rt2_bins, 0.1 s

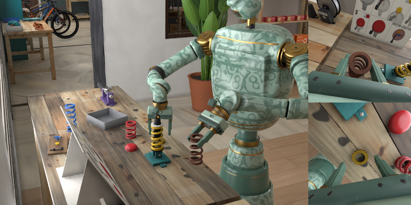R 463 -174 53, 2 -1 -100, 71 -71 2, 78. L 599 157 167, 78 -18 -60, -23 -97 -1, 51. Base. Camera 1531 946 745, -64 -69 -33, -73 68 -1

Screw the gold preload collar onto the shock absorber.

0 128 128 126 128 128 128 75 128 128 128 128 128 128 161 128 128 128
